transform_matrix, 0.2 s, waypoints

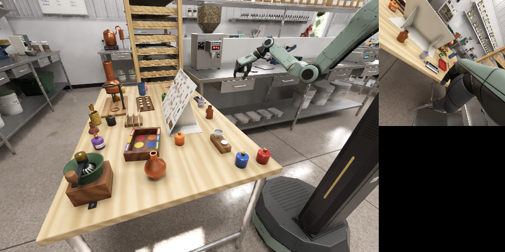R 642 214 196, 26 6 -96, 26 96 13, 29, tips 19 23 148, 19 88 150, 8 52 89, -13 48 79. Base. Camera -379 939 486, 81 -27 -52, -31 -95 0
matrix: -0.931 0.256 0.260 0.642 0.280 0.958 0.062 0.214 -0.233 0.131 -0.964 0.196; gripper: 0.029; thumb: 0.019 0.023 0.148; index: 0.019 0.088 0.150; middle: 0.008 0.052 0.089; ring: -0.013 0.048 0.079
base: 0.000 0.000 0.000

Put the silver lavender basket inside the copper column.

matrix: -0.921 0.279 0.270 0.643 0.313 0.946 0.089 0.265 -0.231 0.166 -0.959 0.185; gripper: 0.023; thumb: 0.019 0.025 0.148; index: 0.019 0.087 0.150; middle: 0.007 0.052 0.090; ring: -0.013 0.048 0.080
